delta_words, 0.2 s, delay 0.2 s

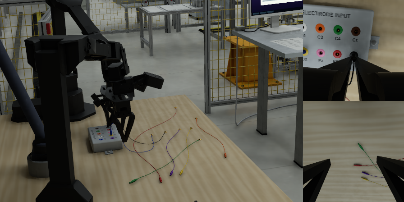R -90 460 1158, 7 100 -3, -20 5 98, 66. L -156 559 1502, -7 100 -3, -25 1 97, 5. Camera 1407, -1 31 95, 100 4 0

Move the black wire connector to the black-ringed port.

R tipaway 0 L down 1 tipaway 0 open 15
